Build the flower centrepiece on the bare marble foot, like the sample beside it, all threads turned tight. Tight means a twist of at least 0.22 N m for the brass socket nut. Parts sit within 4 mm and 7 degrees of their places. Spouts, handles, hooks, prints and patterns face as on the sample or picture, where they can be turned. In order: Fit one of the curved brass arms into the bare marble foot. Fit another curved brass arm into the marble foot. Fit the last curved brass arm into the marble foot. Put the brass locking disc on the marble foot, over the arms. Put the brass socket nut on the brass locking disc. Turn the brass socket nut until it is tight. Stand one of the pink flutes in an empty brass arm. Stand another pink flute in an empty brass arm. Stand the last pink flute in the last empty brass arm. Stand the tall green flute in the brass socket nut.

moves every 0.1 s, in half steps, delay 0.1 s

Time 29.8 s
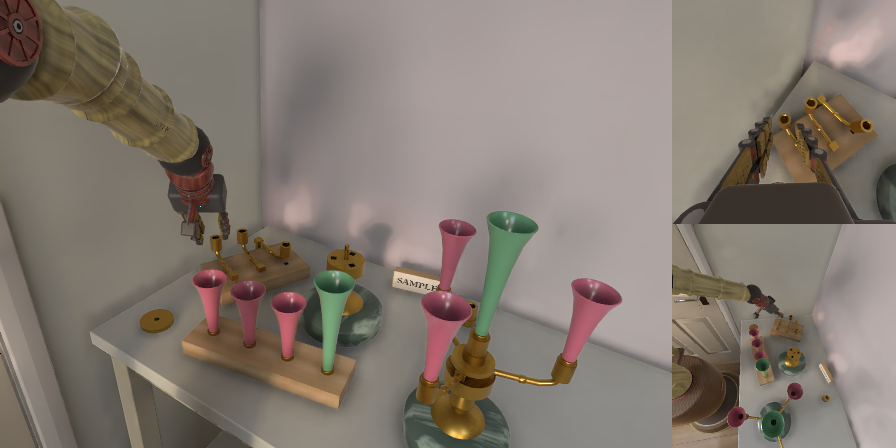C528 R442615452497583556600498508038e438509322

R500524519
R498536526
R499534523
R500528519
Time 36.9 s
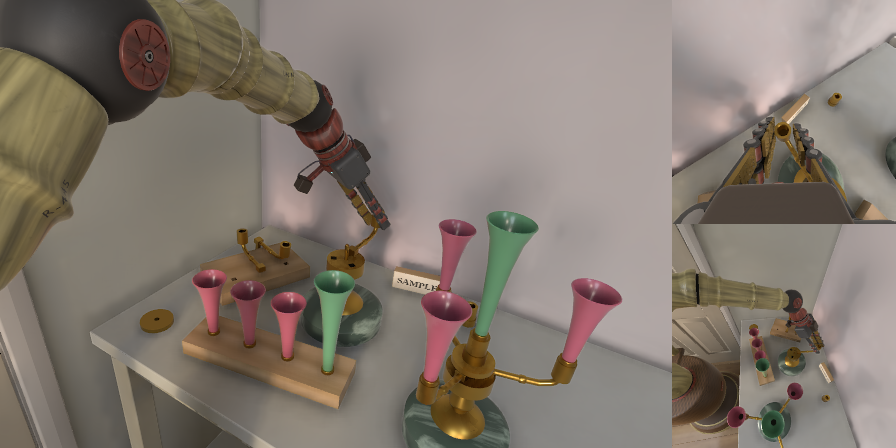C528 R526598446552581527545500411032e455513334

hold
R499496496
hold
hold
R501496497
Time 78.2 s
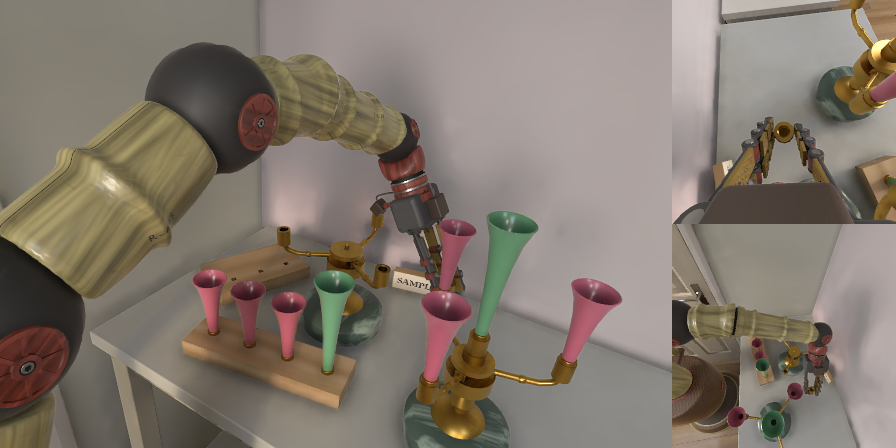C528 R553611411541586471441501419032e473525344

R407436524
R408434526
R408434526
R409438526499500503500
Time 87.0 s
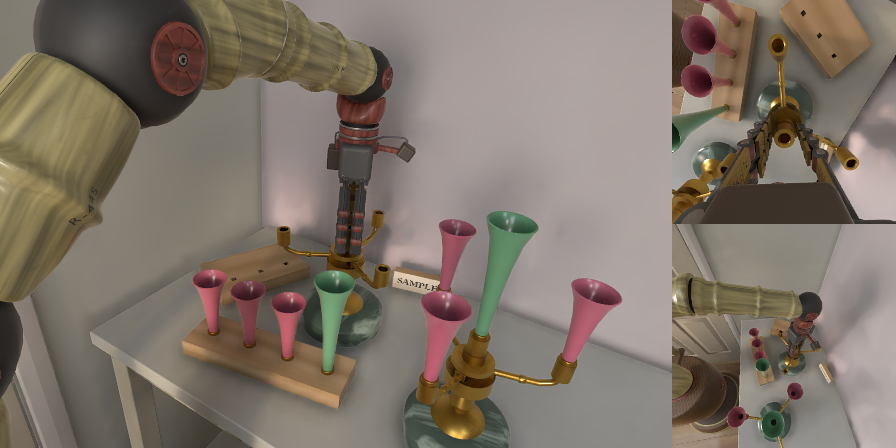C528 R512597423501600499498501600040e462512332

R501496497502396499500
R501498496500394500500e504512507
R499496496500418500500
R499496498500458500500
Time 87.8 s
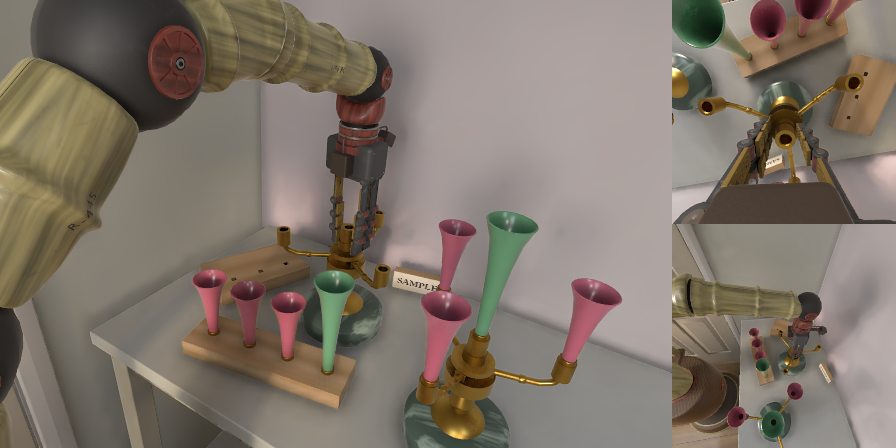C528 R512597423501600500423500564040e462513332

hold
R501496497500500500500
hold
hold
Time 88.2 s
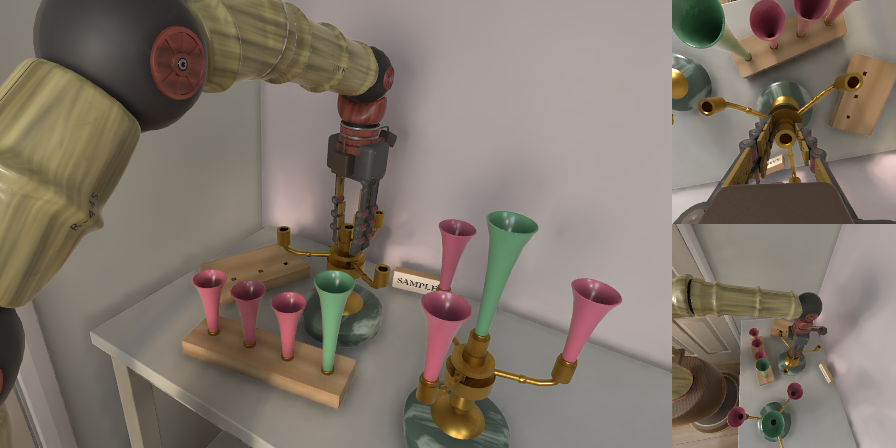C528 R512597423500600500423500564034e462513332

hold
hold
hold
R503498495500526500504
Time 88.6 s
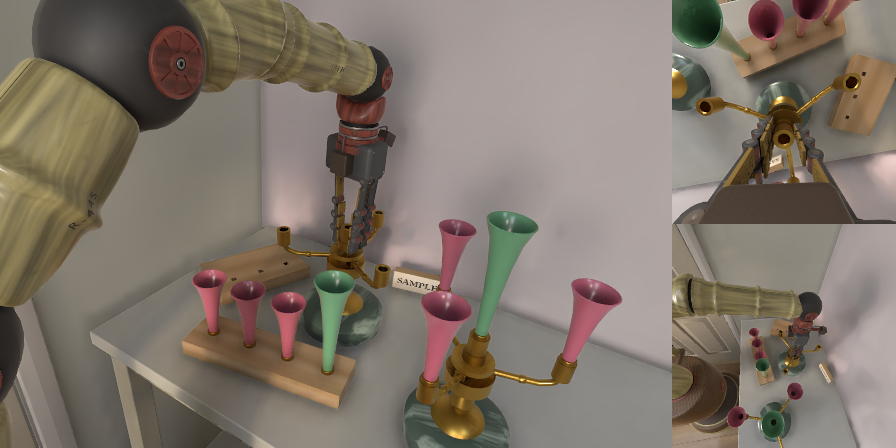C528 R511597423500600500423500564031e462513332

R503498495500570500500
R503498495499602498500
R503498495499612498500
R503498495499614498500
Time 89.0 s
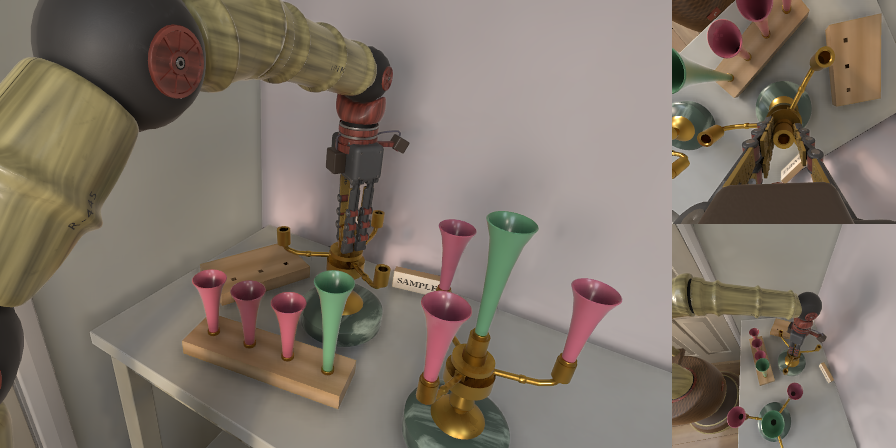C528 R511597423500600501466500594031e462513332

R503498495498616501500
R503498495498616501500
R503498495498616501500
R503498495497616499500
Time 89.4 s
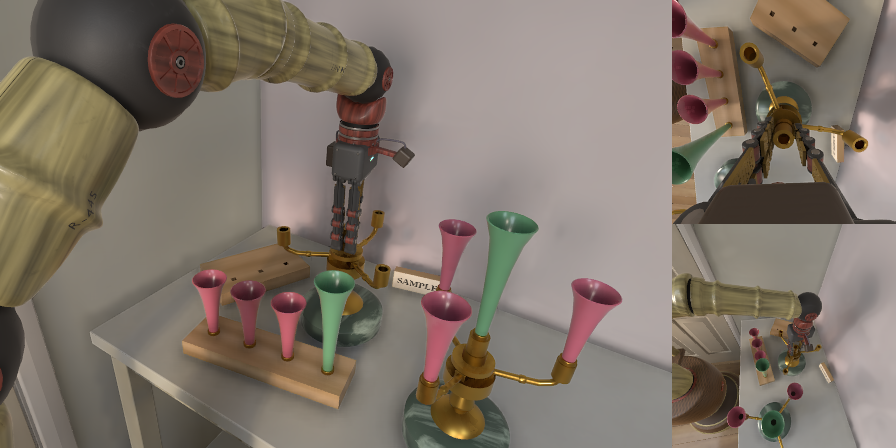C528 R511597423500600501546499589031e462513332

R503498495497616499500
R503498495498616501500
R503498495498616501500
R503498495498616501500
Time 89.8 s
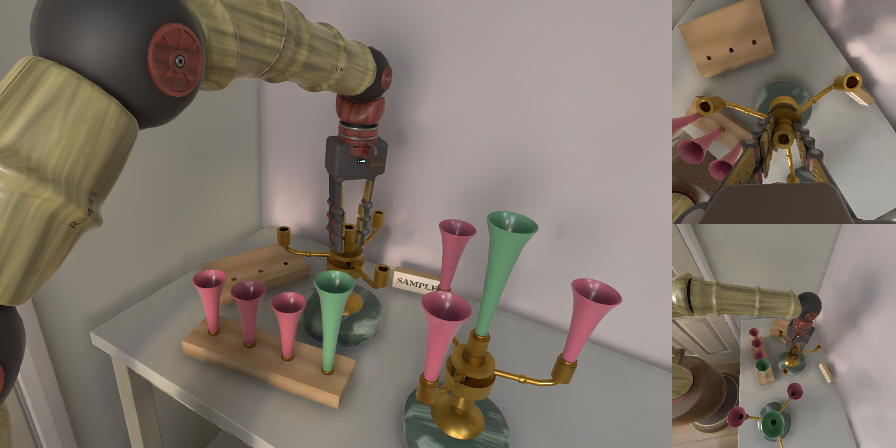C528 R511597423500600500597500525031e462513332

R503498495498616501500
R503498497500616500500
R503498497500614500500
R503498497500614500500
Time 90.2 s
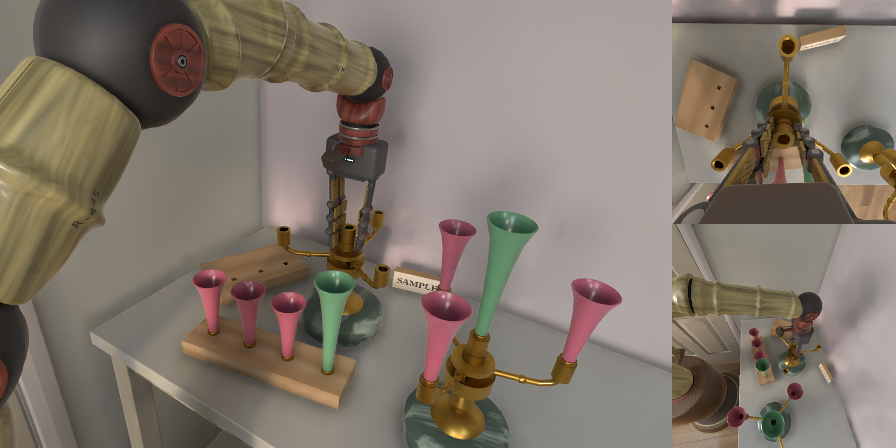C528 R511597423500600500583500445031e462513332

R503498497500616500500
R503498497499616498500
R503498497497616499500
R503498497497616499500
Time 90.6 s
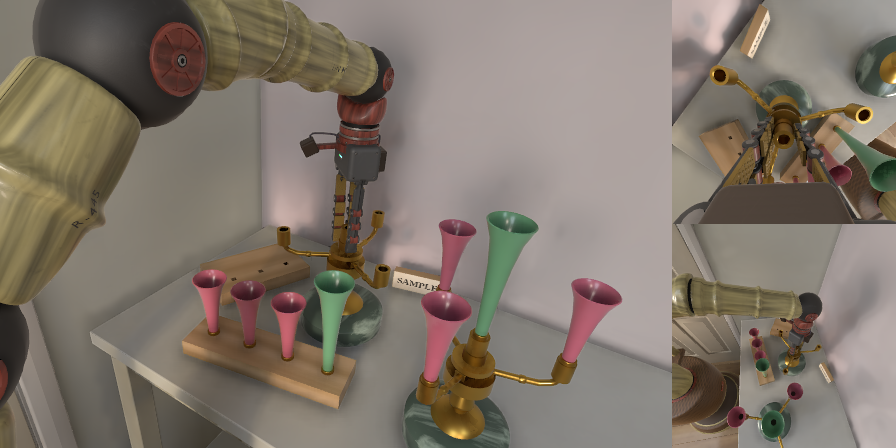C528 R511597423499600500515500401031e462513332

R503498497499616498500
R503498497499616498500
R503498497497616499500
R505498496497616499500
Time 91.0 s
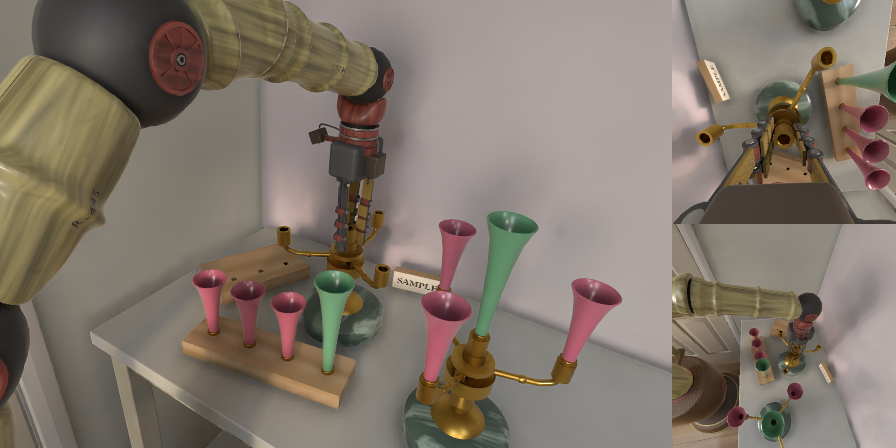C528 R511597423499600501429500429031e462512332

R505498496497614499500
R504498494499614498500
R504498494499616498500
R504498494500592500500
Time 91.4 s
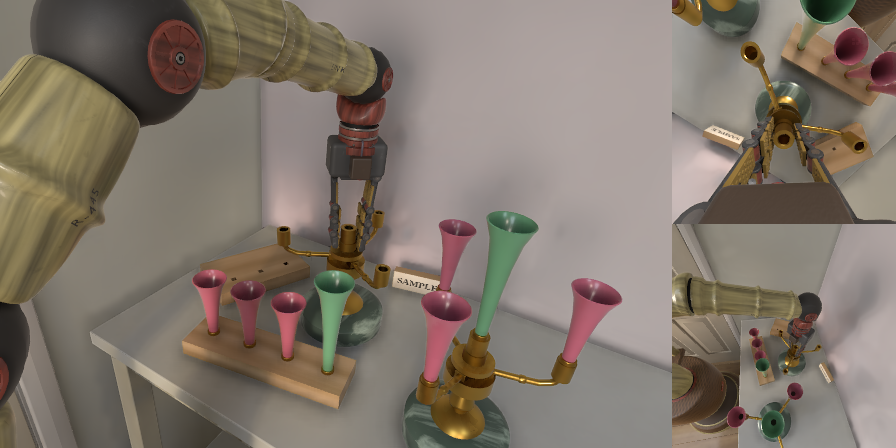C528 R511597423500600501400500494031e462512332

R504496494500546500500
hold
hold
R501496496
hold
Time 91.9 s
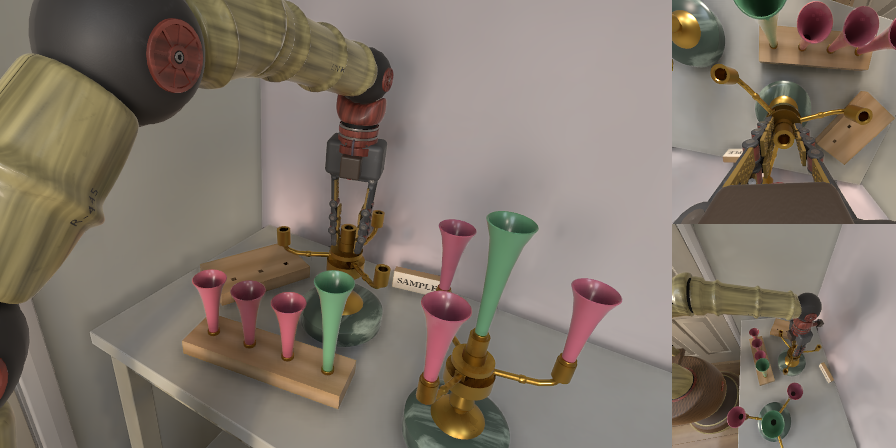C528 R511597423500600501403499524031e462512331

hold
hold
R499496498
hold
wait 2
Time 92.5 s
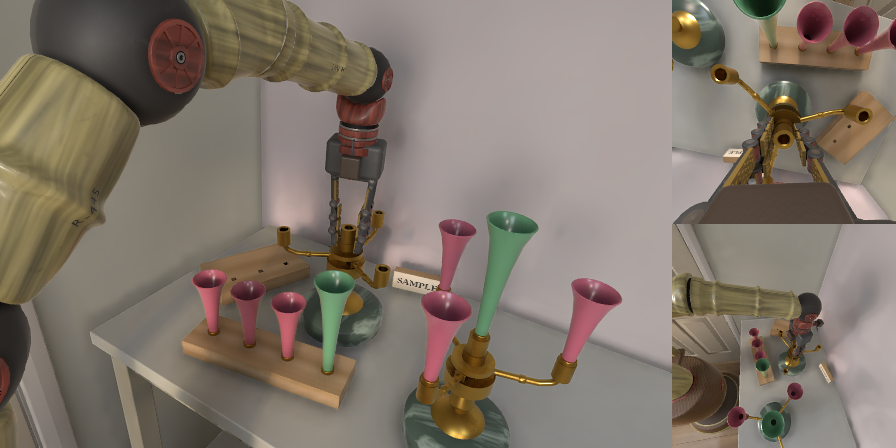C528 R511597423500600501403500525031e462512332

R501496496500500500510
R501496496500500500509
hold
hold
hold
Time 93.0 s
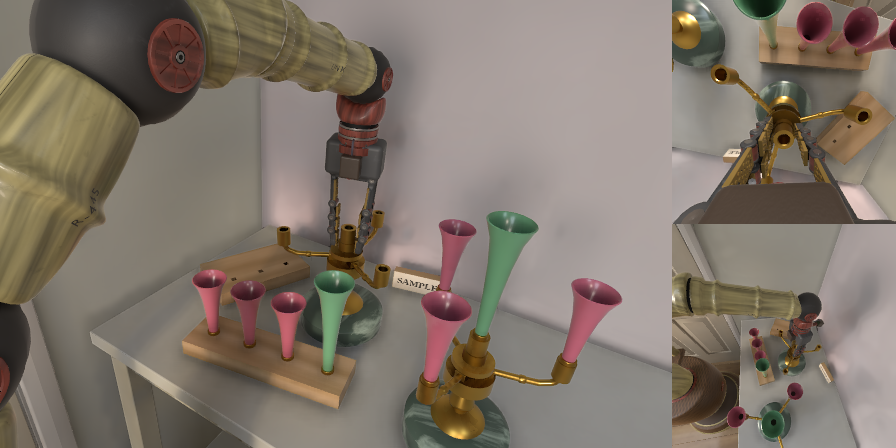C528 R511597423500600501403500525038e462512331

hold
hold
R501498497500472500500
R503498497500428500500
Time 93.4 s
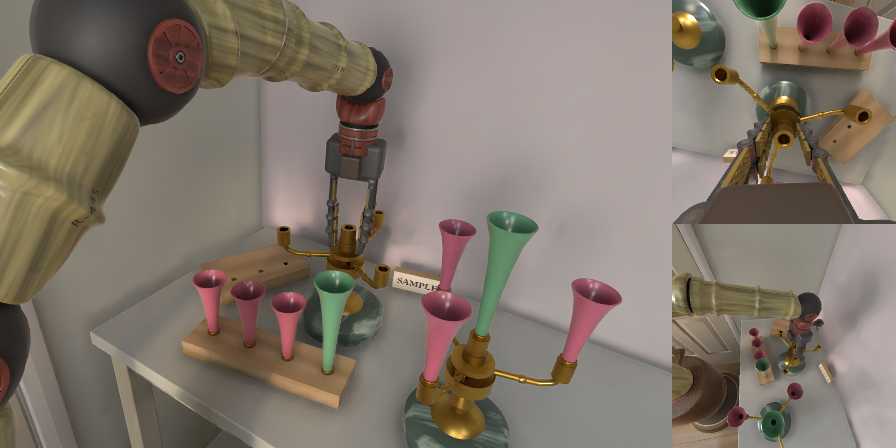C528 R511597423500600501403500523040e462512332

R503498497500396500500
R503496495500388500500
R501496496502386499500
R501496496503386501500
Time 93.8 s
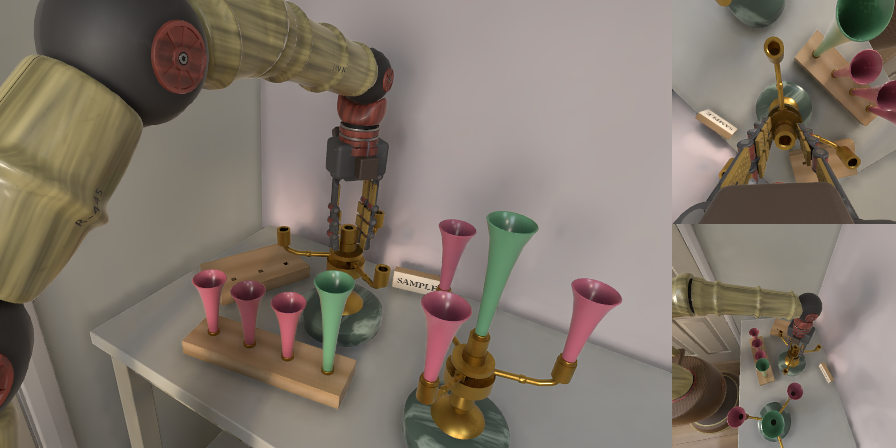C528 R512597423500600500412500452040e462512332

R501496497501386502500
R501496497500386500500
R499498498500386500500
R499496496500386500500
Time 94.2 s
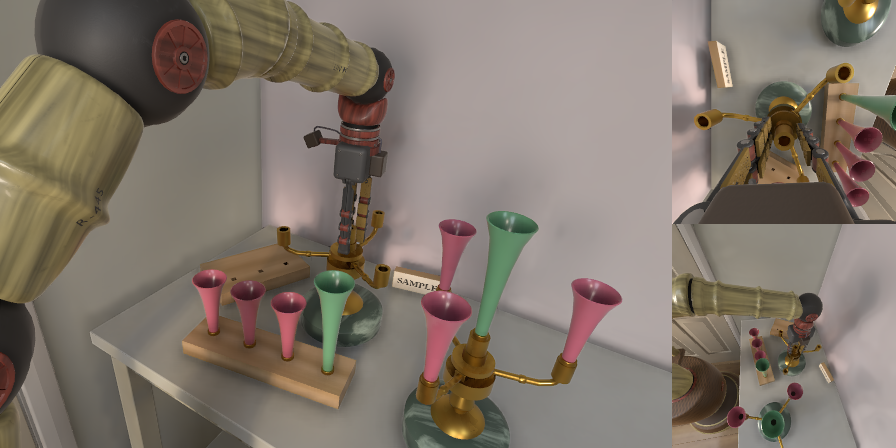C528 R512597423500600500477500403040e462512332

R501496497501386502500
R501496497501386502500
R501498497503386501500
R501498497502386499500
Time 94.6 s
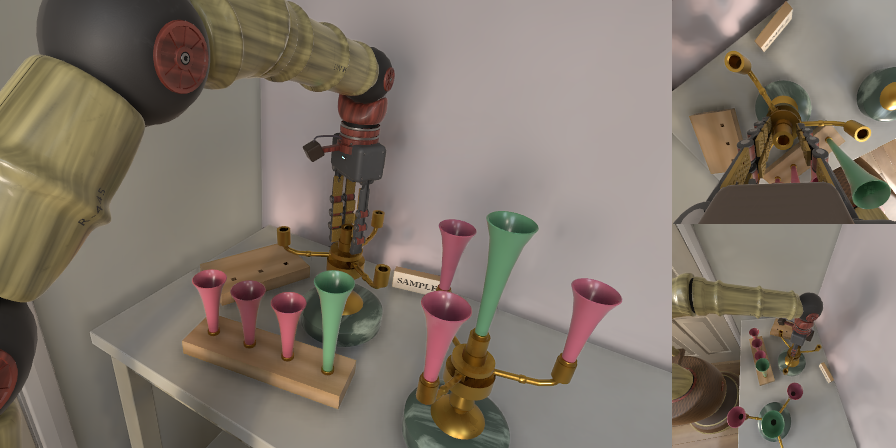C528 R512597423499600500565500424040e462512332

R501496496500388500500
R499496498500388500500
R501496497501386502500
R501498497501386502500
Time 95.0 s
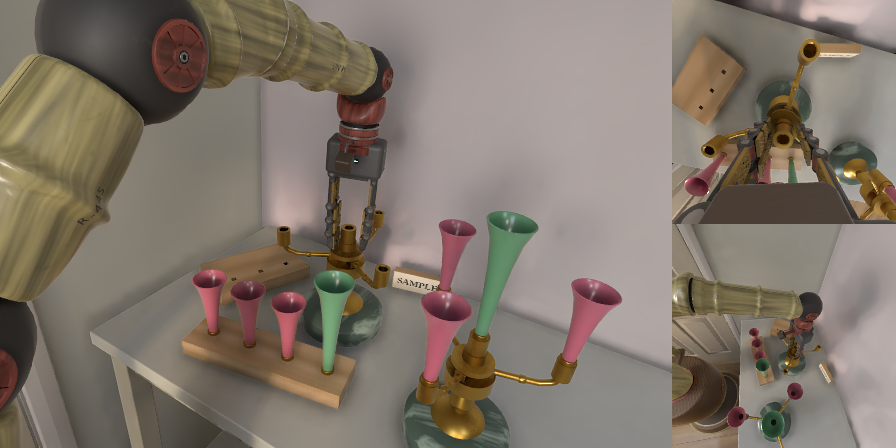C528 R512597423500600499599500486040e462512332

R501498497502386499500
R499498498502386499500
R499496496500386500500
R501496496501386502500
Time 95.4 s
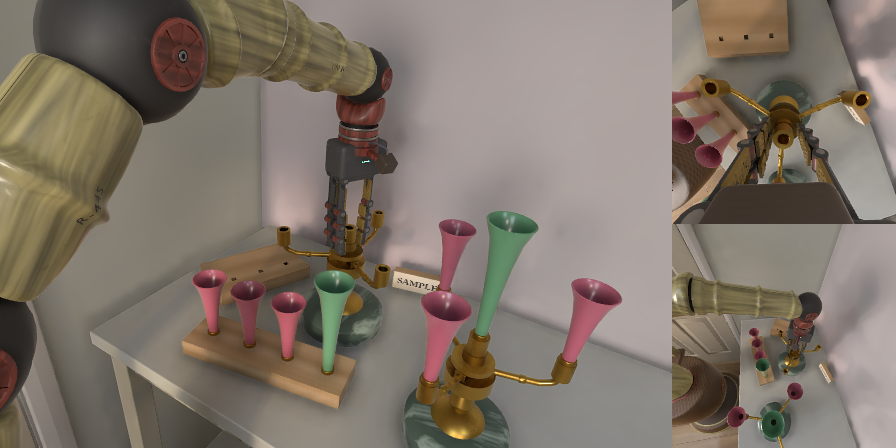C528 R512597423501600500577500564040e462512332

R501496497501386502500
R501496497503386501500
R501496497502386499500
R501498496502386499500
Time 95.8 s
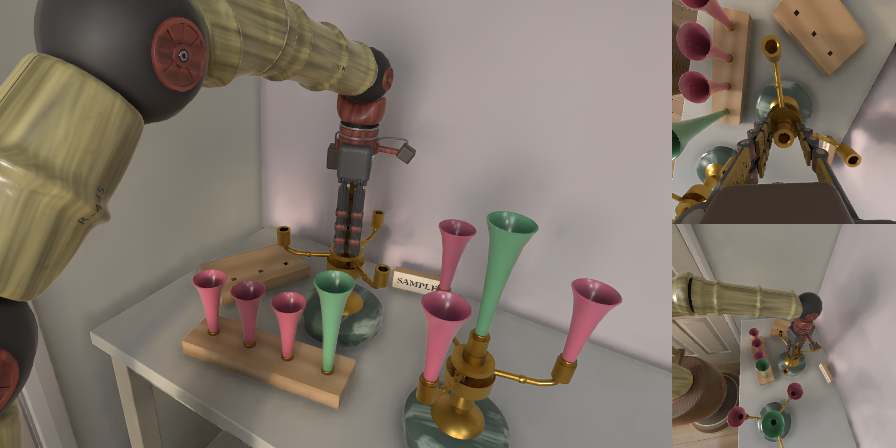C528 R512597423500600500504500600040e462512332

R499498496500386500500
R501496497501388502500
R501496497501416502500
R501496497502460499500
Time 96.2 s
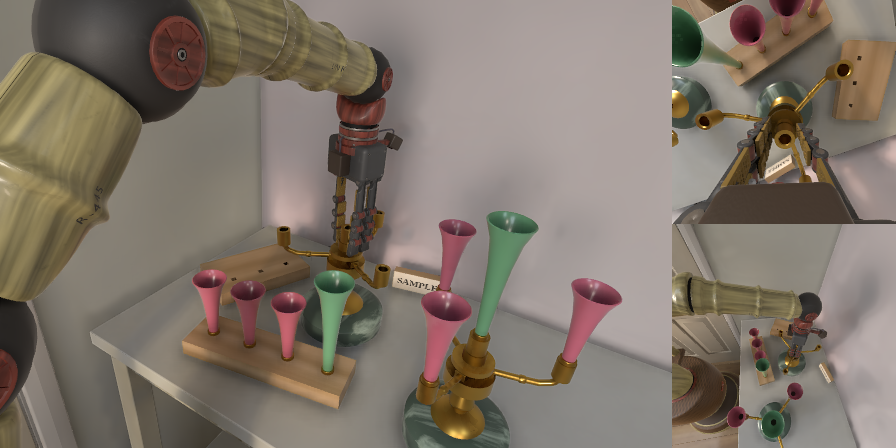C528 R512597423500600500427500568040e462512332

hold
R499496496500500500500
hold
R501498497500500500484
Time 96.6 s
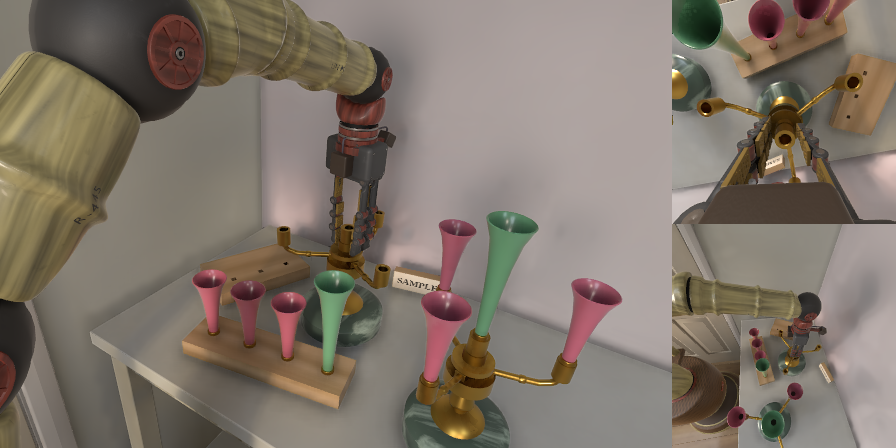C528 R511597423500600500424500565040e462511332

hold
hold
hold
hold
hold
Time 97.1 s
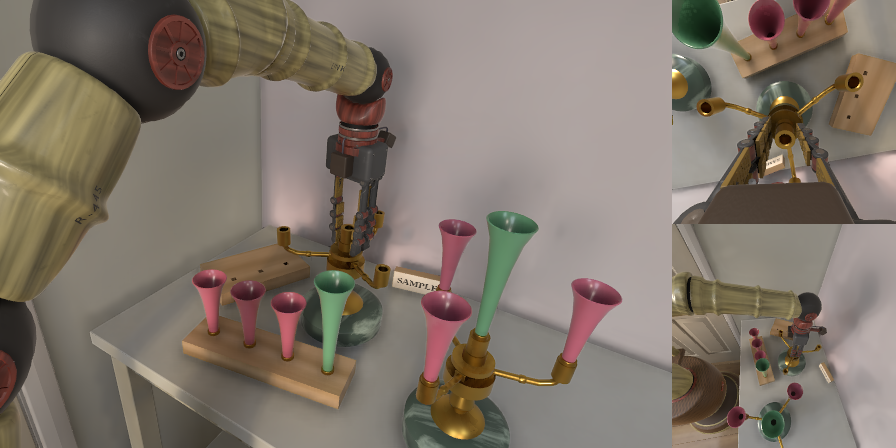C528 R511597423500600500424500565035e462511332

hold
hold
hold
R503496495500530500504
